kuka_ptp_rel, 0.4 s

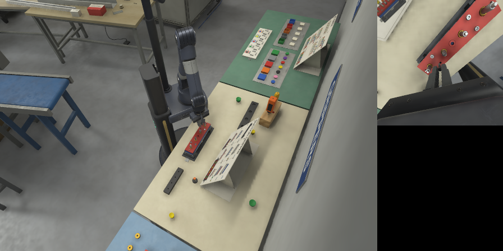R joints 97 19 128 0 33 -15, 28 -246 114, 0 0 -100, -99 -13 0, 10. Torso joints 577. Base. Camera -300 -1101 1356, 17 57 -81, 92 -39 -9

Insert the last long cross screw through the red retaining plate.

PTP_REL {A1 -0.07, A2 0.95, A3 -0.61, A4 -0.71, A5 0.62, A6 0.69}
GRIP(0.0)
